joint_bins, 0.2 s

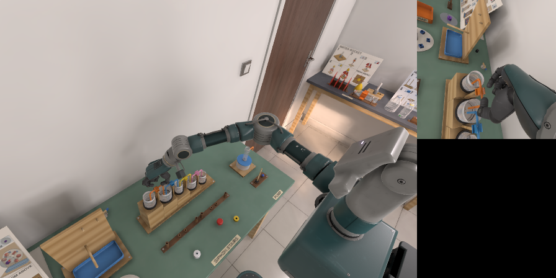R joints 91 11 -102 72 93 -42 2, 612 151 222, 0 0 -100, 51 86 0, 13, tips 18 27 107, 17 67 108, 6 43 74, -10 40 66, -21 39 60. Torso joints 758. Base. Camera 138 408 1005, 47 -54 -69, -70 -71 8

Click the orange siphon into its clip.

108 119 160 97 157 95 32 35 128 128 128 128 128 128 128 128 128 128 128 128 128 128 128 131 128 128 128
